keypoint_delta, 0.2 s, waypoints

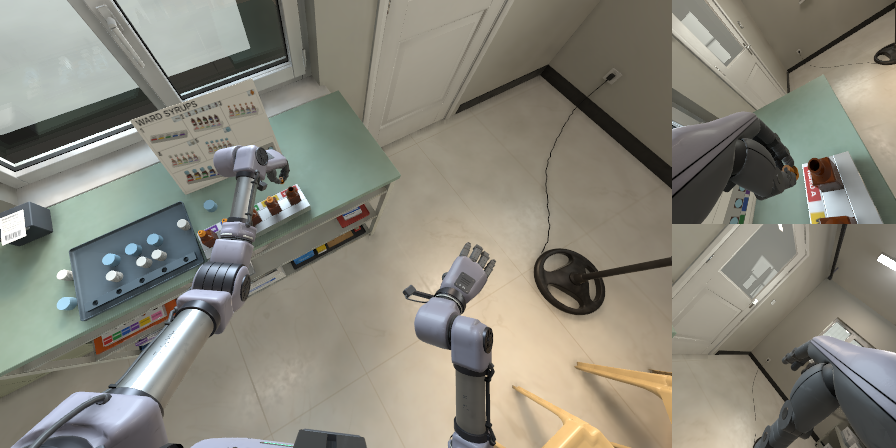R 325 671 142, 42 85 33, 49 -52 70, 96, tips 15 -12 123, 26 105 124, 5 106 125, -16 106 122, -40 102 103. L -186 750 456, 0 100 1, -66 0 -75, 4, tips 15 -36 125, 21 -56 125, 5 -54 125, -12 -43 56, -28 -40 50. Base. Camera 916, 0 93 36, 100 0 0

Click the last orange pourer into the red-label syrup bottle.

Rt500500500 L500500500502500503496500496t501485495i499508497m500508496r500501501l500500500 B500500500
